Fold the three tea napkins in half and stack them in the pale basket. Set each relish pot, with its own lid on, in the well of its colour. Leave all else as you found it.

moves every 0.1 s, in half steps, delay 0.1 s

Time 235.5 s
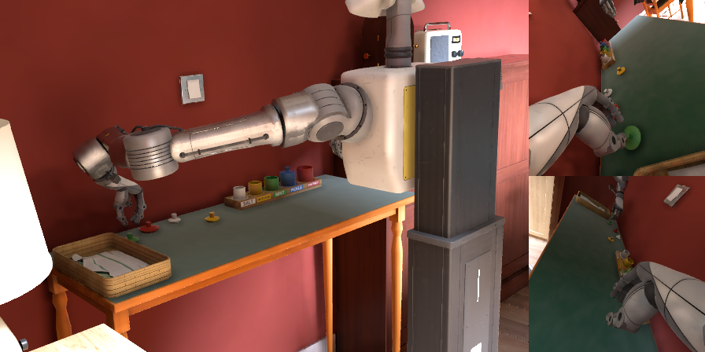C514 R566614763500600500402500480028t515528634i525573635m507573635r489543571e675554752 L399634666493600505441500419025t516468633i525428635m507427634r489457570e436568576

R533500488 L502514501
R524500492 L500508500
Li500499500
R505498498 L501500498
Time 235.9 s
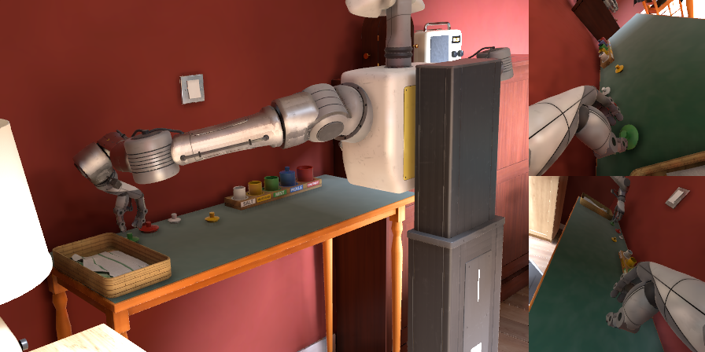C514 R573614761500600500402500480028t515528634i525573635m507573635r489543571e680545747 L400637666493600505441500419032t515474634i526426635m506425636r489457572e436570577

hold
hold
L500508500
L498520499
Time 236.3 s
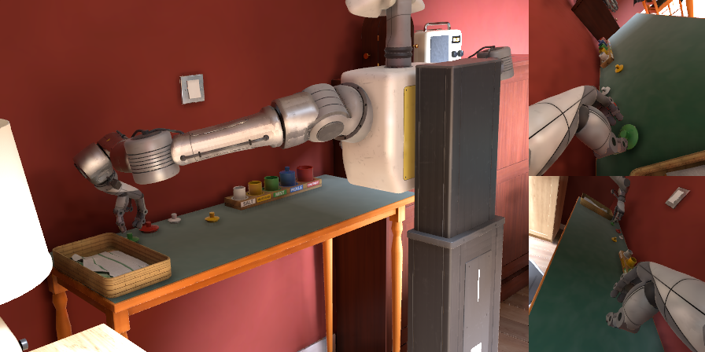C514 R573613761500600500402500480028t515528634i525573635m507573635r489543571e680544747 L399637666493600505441500419033t515474634i526425635m506425636r489457572e436570577

L498526499
L498524499
hold
L501504498
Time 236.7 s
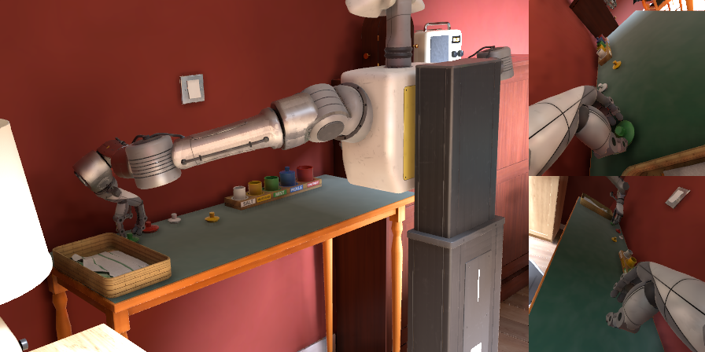C514 R573614761500600500402500480028t515528634i525573635m507573635r489543571e680544747 L399643666493600505441500419033t515474634i526425635m506425636r489457572e437573578

hold
Lt501496500i500504500m500504500
Lt501494500i500505500m500506500
Li500505500
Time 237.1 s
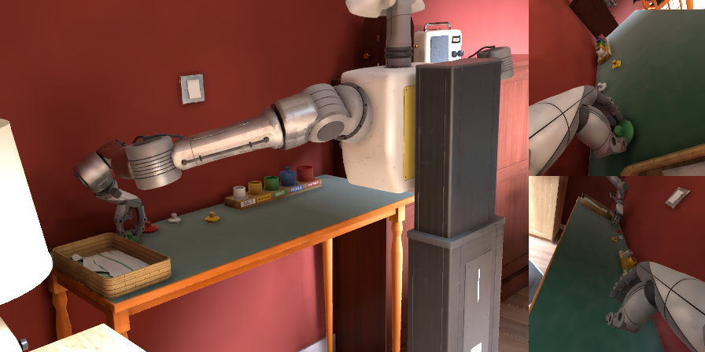C514 R573613761500600500402500480028t515528634i525573635m507573635r489543571e680544747 L399643666493600505441500419029t515472634i526427636m506427636r489457572e437574578

Lt501495500i500505500m500506500
R501498498 Lt501496500i500505500m500506500
Lt501496500i500506500m500506500
Lt501496500i500506500m500506500
